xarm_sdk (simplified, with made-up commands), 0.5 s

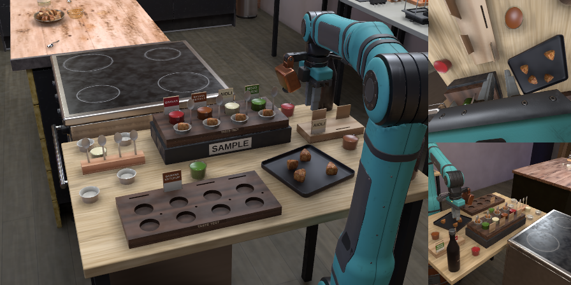R 507 -166 945, 0 1 -100, -99 10 1, 23. Camera -599 651 1587, 79 -36 -50, -42 -91 0
arm.set_servo_cartesian([506.9, -165.6, 944.8, 179.7, 0.6, -95.8])
arm.set_gripper_position(176)

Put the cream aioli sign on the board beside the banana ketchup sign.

arm.set_servo_cartesian([514.6, -206.2, 906.0, 179.8, -0.1, -95.8])
